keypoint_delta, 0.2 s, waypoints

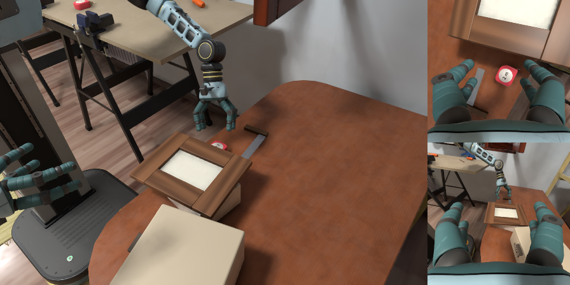R -317 367 364, 54 20 82, 84 -11 -52, 112, tips 19 -66 131, 19 66 131, -19 66 131, -19 -66 131. L -27 571 710, 1 86 -50, -95 17 28, 80, tips 19 48 131, 19 -48 131, -19 -48 131, -19 48 131. Camera 697, -4 67 74, 100 6 0

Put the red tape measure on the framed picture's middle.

R500500500500500499500500499 L519537502472497533452515500t500500500i500500500m500500500r500500500
